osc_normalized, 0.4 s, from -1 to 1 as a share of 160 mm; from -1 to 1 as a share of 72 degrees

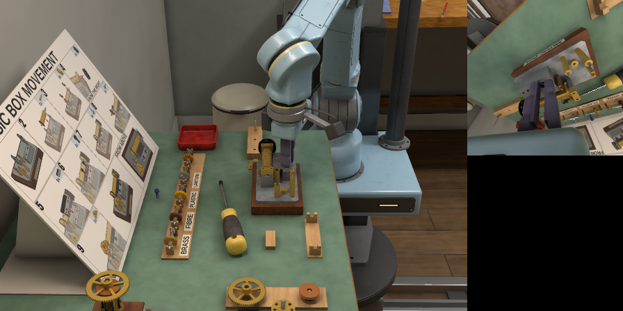R 521 -139 67, -1 0 -100, 94 -34 -1, 8. Base. Camera 1441 -172 641, -85 -6 -52, -5 100 -4

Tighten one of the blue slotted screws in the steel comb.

[-0.013, -0.014, 0.000, -0.002, 0.003, -0.626, 1.00, 0.000, 0.000, 0.000]
